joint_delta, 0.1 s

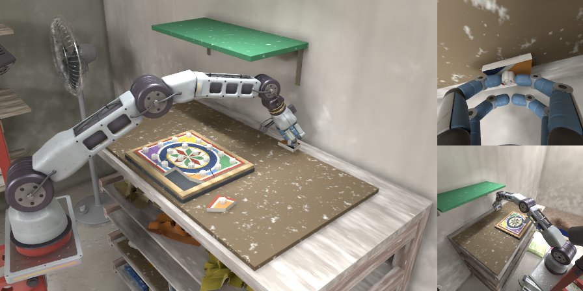R joints 2 55 45 -2 49 -87, 1196 -33 40, 52 -4 -85, 7 100 -1, 19, tips 18 -19 131, 18 15 131, -18 9 131, -18 -9 131. Torso joints 255. Base. Camera 404 -1126 712, 36 81 -47, 91 -41 0

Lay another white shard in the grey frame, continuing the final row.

R500500500500500500496t500504499i500497499m500497499r500503499 B500500500
